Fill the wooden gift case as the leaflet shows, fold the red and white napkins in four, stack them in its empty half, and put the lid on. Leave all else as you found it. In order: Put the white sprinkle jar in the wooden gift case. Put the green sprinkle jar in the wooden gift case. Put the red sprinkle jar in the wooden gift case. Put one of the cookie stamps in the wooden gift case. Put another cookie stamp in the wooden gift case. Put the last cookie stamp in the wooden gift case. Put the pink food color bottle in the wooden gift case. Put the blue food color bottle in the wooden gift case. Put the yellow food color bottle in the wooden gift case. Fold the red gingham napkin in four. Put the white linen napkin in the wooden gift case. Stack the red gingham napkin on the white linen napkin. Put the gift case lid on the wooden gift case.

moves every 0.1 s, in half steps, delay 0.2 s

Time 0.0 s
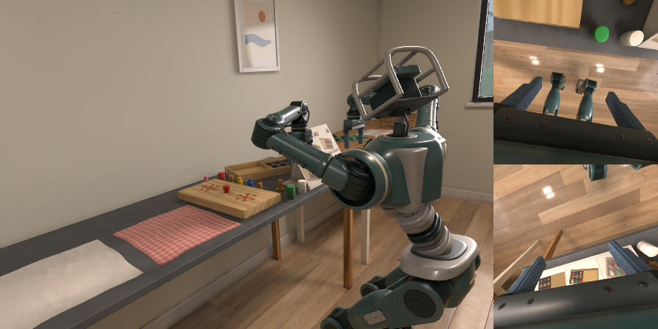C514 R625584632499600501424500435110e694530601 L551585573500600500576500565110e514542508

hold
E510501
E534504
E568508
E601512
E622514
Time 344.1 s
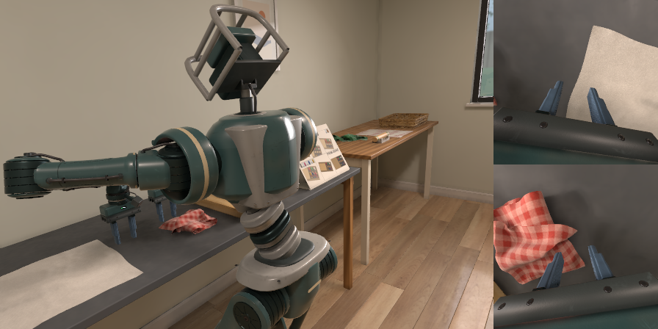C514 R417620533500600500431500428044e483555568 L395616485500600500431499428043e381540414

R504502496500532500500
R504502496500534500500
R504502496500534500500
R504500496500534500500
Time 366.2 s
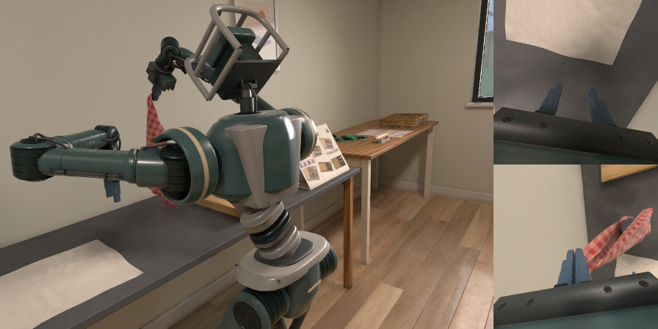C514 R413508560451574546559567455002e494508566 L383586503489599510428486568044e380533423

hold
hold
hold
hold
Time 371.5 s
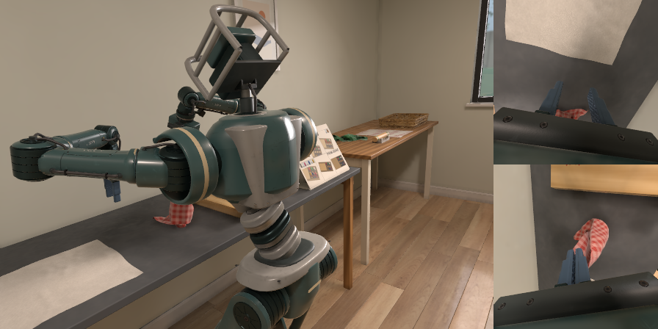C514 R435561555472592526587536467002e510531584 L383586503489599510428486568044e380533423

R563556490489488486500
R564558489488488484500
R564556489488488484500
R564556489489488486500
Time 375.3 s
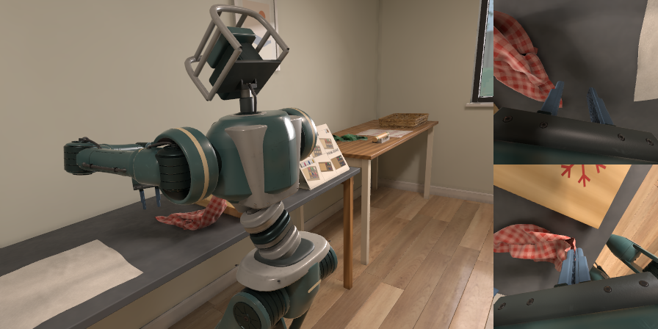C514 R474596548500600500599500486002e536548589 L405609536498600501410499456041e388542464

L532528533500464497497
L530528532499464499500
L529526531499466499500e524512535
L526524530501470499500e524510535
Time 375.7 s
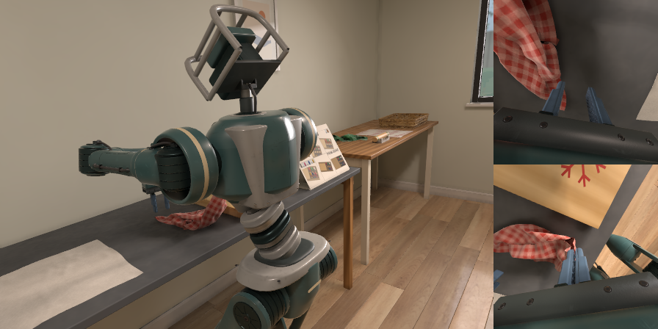C514 R474596548500600500599500486002e536548589 L412615543499600500425500434038e393546472

L521518525501476499500
L515514516500482500500
L508510509500490500500
L503504503
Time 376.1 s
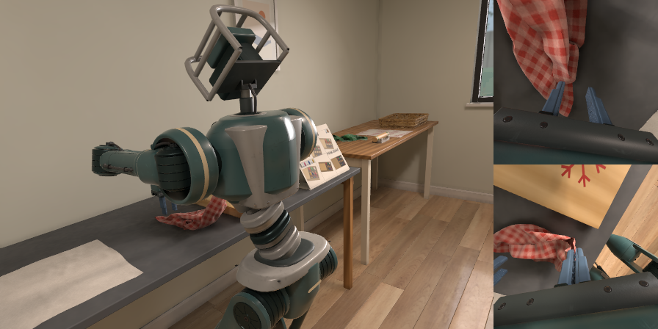C514 R474596548500600500599500486002e536548589 L417620548500600500441500419038e397548478

hold
hold
L498506504500498500500
L497514508500496500500
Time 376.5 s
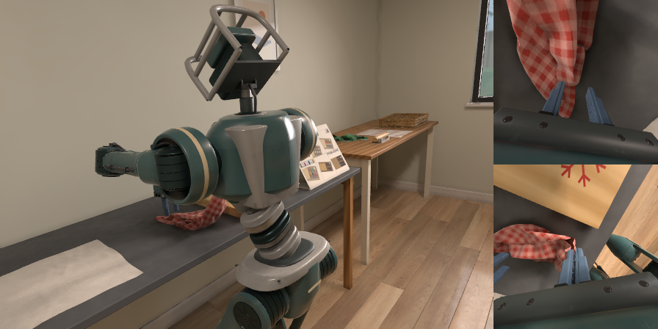C514 R474596548500600500599500486002e536548589 L417621549500600500442500419038e397548478

L497524511500496500500
L497528511500496500500
L498532507
L500530503
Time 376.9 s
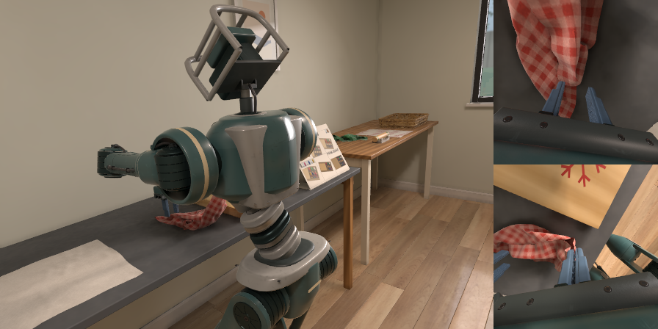C514 R474596548500600500599500486002e536548589 L417624551500600500444500417038e399551480

L500524500
L500518500
hold
hold
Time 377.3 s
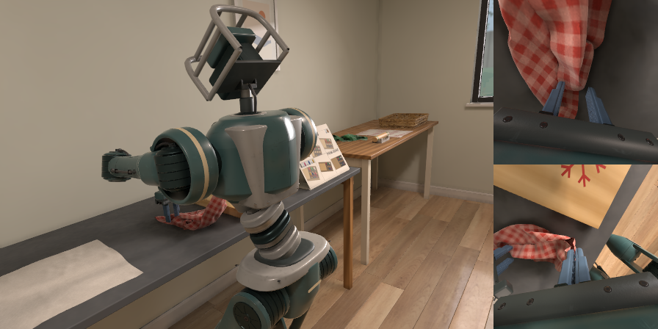C514 R474596548500600500599500486002e536548589 L417631551500600500445500417038e400554481

hold
hold
L500500500500500500490
L501500501500500500490
L501500501500500500490
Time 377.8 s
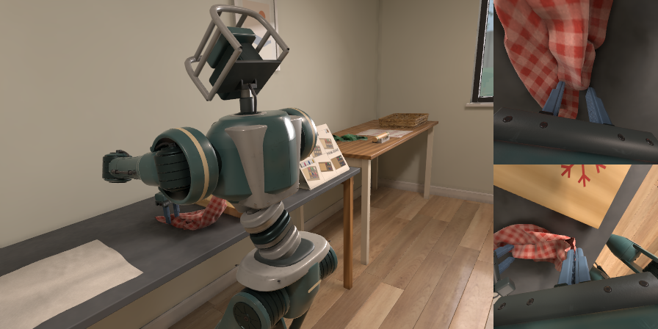C514 R474596548500600500599500486002e536548589 L417631551500600500445500417033e400554481

L501500501500500500490
L501500501500500500490
L503500503500500500490
L503500503500500500490
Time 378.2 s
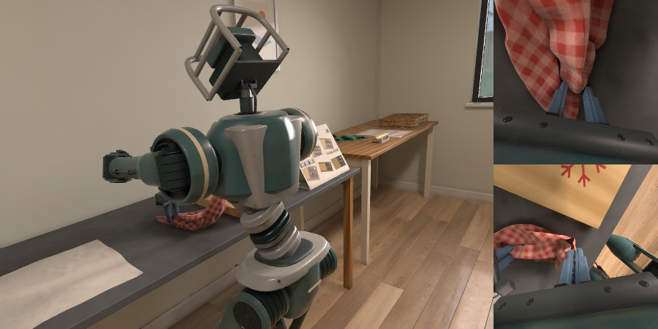C514 R474596548500600500599500486002e536548589 L417631552500600500445500417027e401554481

L501500501500500500491
L500500500500500500494
hold
L500500500500500500495
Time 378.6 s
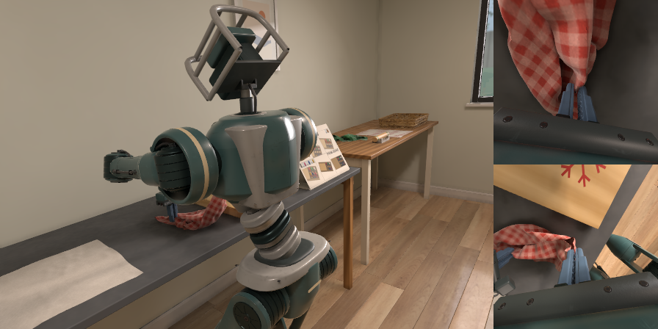C514 R474596548500600500599500486002e536548589 L417631552500600500445500417004e401555481

hold
hold
L496486496500498500500
L492470494500496500500
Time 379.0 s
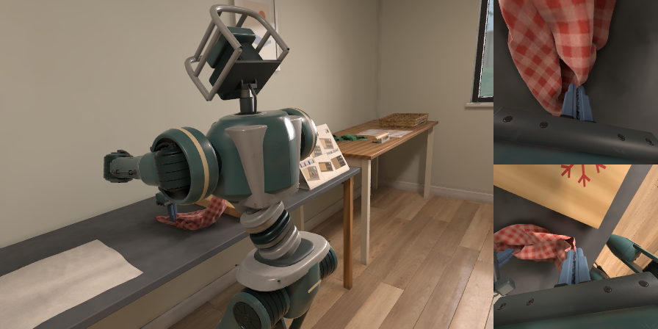C514 R474596548500600500599500486002e536548589 L417631552500600500445500417002e401555481

L485452492500492500500
L482446490500492500500
L482444490500492500500
L485448490500494500500
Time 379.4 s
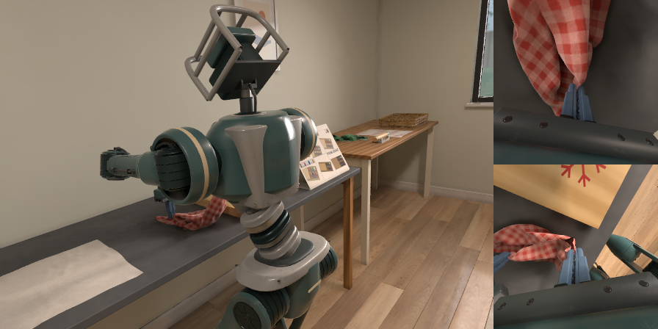C514 R474596548500600500599500486002e536548589 L415624551500600500448500415002e398550479

L487460493500494500500
L492470494
L496484496
hold
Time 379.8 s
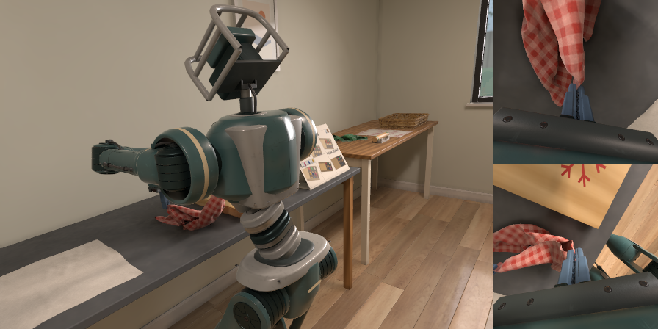C514 R474596548500600500599500486002e536548589 L412614549500600500452500412002e395545476

L500500500499498501500
hold
L499500501500500500500
hold
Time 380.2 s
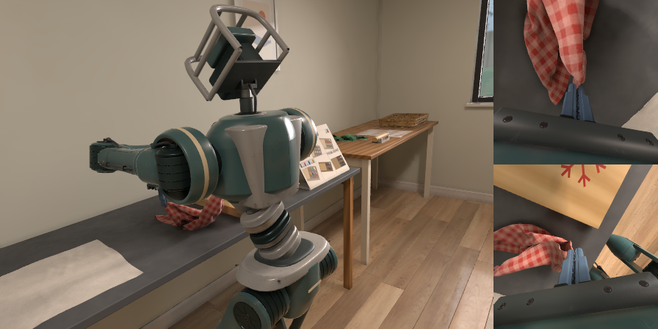C514 R474596548500600500599500486002e536548589 L412612548500600500453500412002e396544476

hold
R493486510501504501500 L492484491501492501500
R484472518503508503500 L482464481503484503500
R475460526504512504500 L472446474506478503500
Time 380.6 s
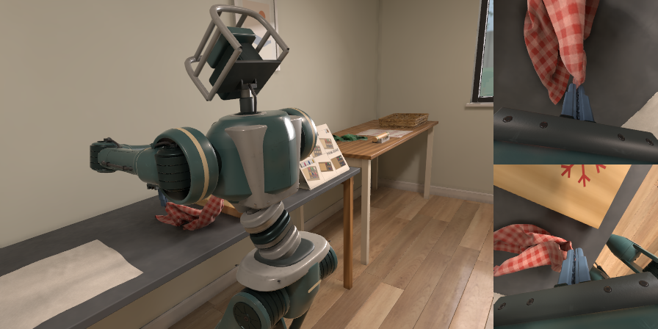C514 R474596548500600500599500486002e536548589 L411612548500600500453500412002e395544475

R471454530504514507500 L467438468507474504500
R466450534504514507500 L463432466507470504500
R466450534505514506500 L461430465507470504500
R464450534507516507500 L463432469507472504500
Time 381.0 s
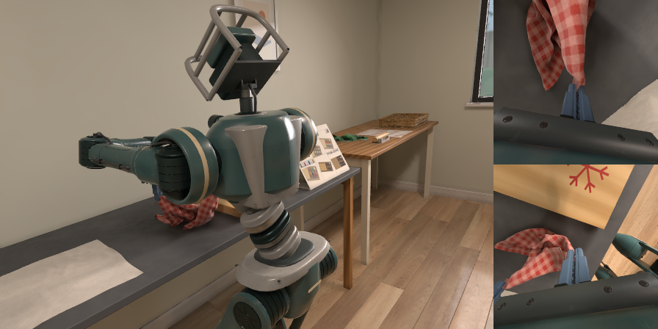C514 R468587554496600503597505477002e534544589 L405601543496600504468503405002e389536466

R459450536507516507500 L460432472508472506500
R454448538505514509500 L460434478510470505500
R448446538507514510500e470470495 L457436483510470505500
R444446539507514510500e469466493 L457436486510472505500
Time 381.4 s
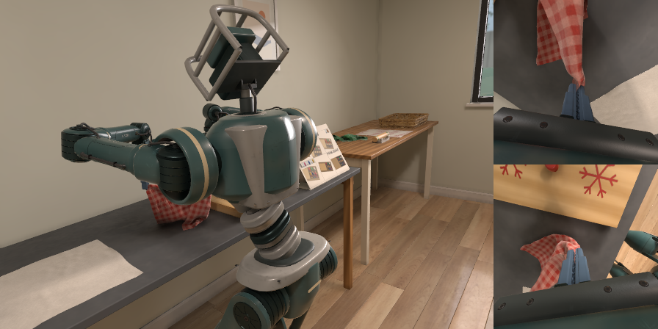C514 R460576562492599508594511467002e530539589 L397586536491599509489508401002e386529456

R442446538507514510500 L455436487513472505500e498466466
R442446538507514513500 L455436487513472505500
R442446538507514513500 L454436486513470505500
R444448539507514510500 L455436490513470505500
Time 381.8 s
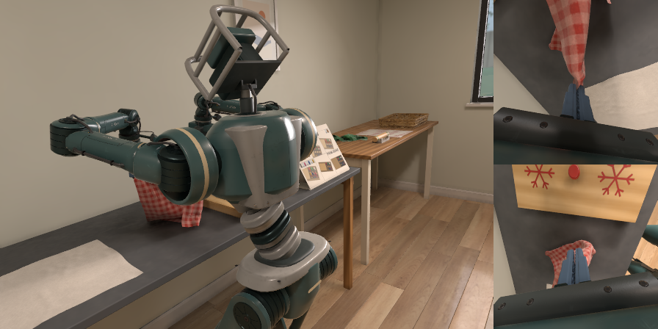C514 R448565570486598513589519458002e522533587 L388573533486598515509517402002e386522449

R442450541508512512500 L452438496513472505500
R441452542510512513500 L453440503514474506500
R439454544508510514500 L456444509515476505500
R438454545508510514500 L456444514517478506500
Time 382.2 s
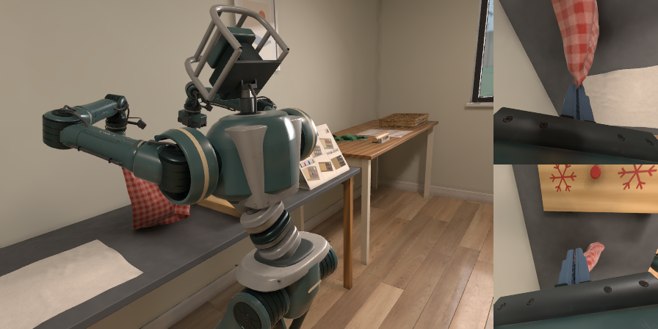C514 R435553579478595521582530450002e514528584 L377558532478595521531528409002e386518446

R441456545508510514500 L456448517517480506500
R442460544508508514500 L458448520517480506500
R448462541508508514500 L463452519515482505500
R458470531508506512500 L468464513513486505500
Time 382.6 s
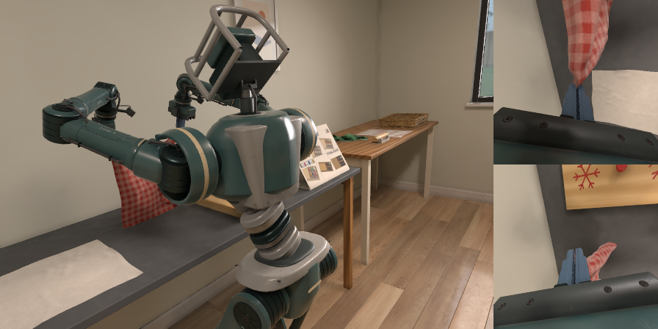C514 R423544588471592526575539447002e506524580 L368548535472592528542538417002e388515446

R470478523507506507500 L476472509510488505500
R484488512 L487484507
hold
hold
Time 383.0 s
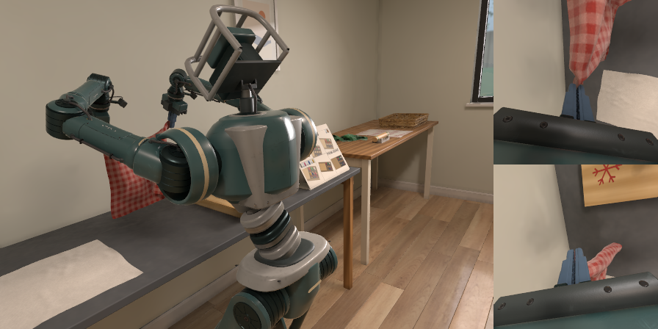C514 R415539593467589532570546445002e501521577 L362540537466588532548546425002e389513448

hold
hold
hold
R500500500
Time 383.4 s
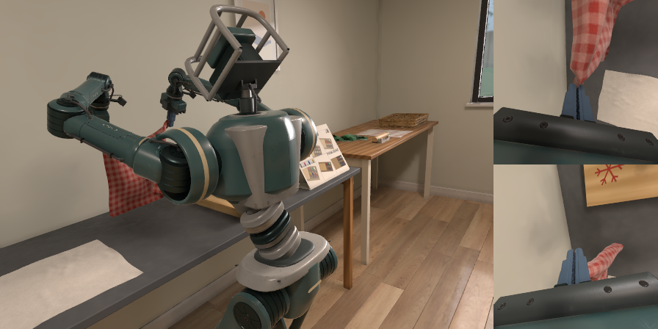C514 R415538594467589532570546445002e502521577 L362540538466588532548546425002e389513448

hold
hold
hold
hold
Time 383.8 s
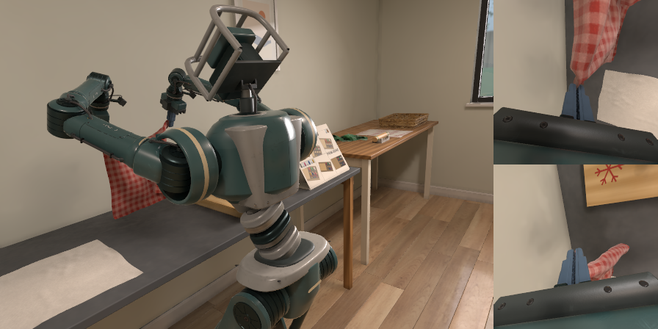C514 R415538594467589532570546445002e502521577 L362540538466588532548546425002e389513448

hold
hold
hold
hold
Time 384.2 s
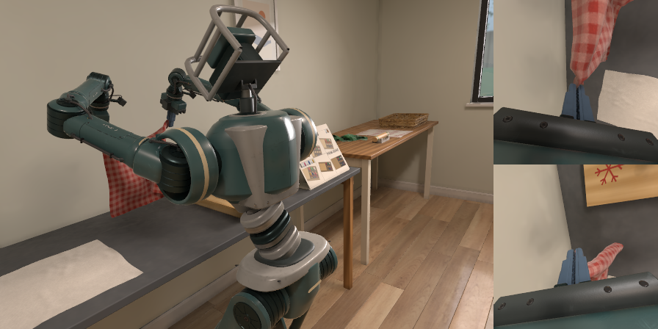C514 R415538594467589532570546445002e502521577 L362540538466588532548546425002e389513448

hold
hold
hold
hold
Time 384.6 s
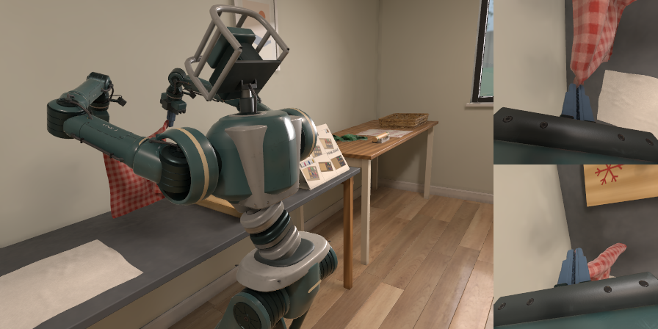C514 R415538594467589532570546445002e502521577 L362540538466588532548546425002e389513448

hold
hold
hold
hold
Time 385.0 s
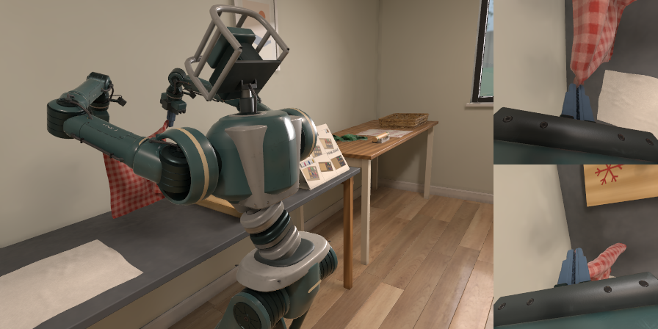C514 R415538594467589532570546445002e502521577 L362540538466588532548546425002e389513448

hold
hold
hold
hold
